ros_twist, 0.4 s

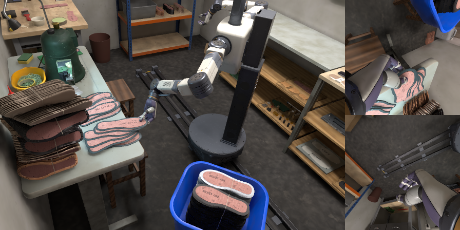R 460 -564 884, 92 -23 -31, -30 8 -95, 21, tips 15 29 125, 21 65 125, 4 65 125, -12 65 122, -28 67 109. L 284 667 765, 14 99 -3, 21 0 98, 3, tips 15 -36 125, 21 -55 125, 3 -53 126, -13 -51 122, -27 -50 109. Base. Camera -268 1544 1706, 30 -70 -65, -89 -44 6

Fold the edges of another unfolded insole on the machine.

right_twist: {linear: {x: 0.000, y: 0.000, z: 0.000}, angular: {x: 0.00, y: 0.00, z: 0.00}}
right_gripper: {position: 0.021}
right_thumb: {thumb_x: 0.000, thumb_y: 0.000, thumb_z: 0.000}
right_index: {index_x: 0.000, index_y: 0.000, index_z: 0.000}
right_middle: {middle_x: 0.000, middle_y: 0.000, middle_z: 0.000}
right_ring: {ring_x: 0.000, ring_y: 0.000, ring_z: 0.000}
right_little: {little_x: 0.000, little_y: 0.000, little_z: 0.000}
left_twist: {linear: {x: 0.000, y: 0.000, z: 0.000}, angular: {x: 0.00, y: 0.00, z: 0.00}}
left_gripper: {position: 0.001}
left_thumb: {thumb_x: 0.000, thumb_y: 0.000, thumb_z: 0.000}
left_index: {index_x: 0.000, index_y: 0.000, index_z: 0.000}
left_middle: {middle_x: 0.001, middle_y: 0.003, middle_z: -0.001}
left_ring: {ring_x: 0.000, ring_y: 0.000, ring_z: 0.000}
left_little: {little_x: 0.000, little_y: 0.000, little_z: 0.000}
cmd_vel: {linear: {x: 0.000, y: 0.000}, angular: {z: 0.000}}
